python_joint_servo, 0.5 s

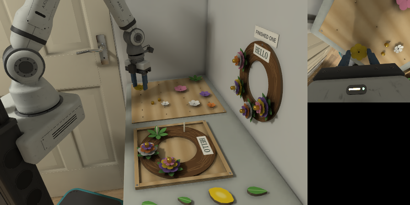R joints 38 30 127 0 23 -19, 388 -255 51, 0 -1 -100, -31 -95 0, 51. Torso joints 526. Base. Camera -473 -663 499, 81 33 -50, 33 -94 -8
arm.servo_j([0.662, 0.522, 2.212, -0.005, 0.401, -0.338])
arm.gripper.move(0.051)
torso.move(0.526)
base.move(0.000, 0.000, 0.000)

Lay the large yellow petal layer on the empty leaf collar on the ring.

arm.servo_j([0.897, 0.423, 2.254, -0.013, 0.458, -0.293])
arm.gripper.move(0.050)
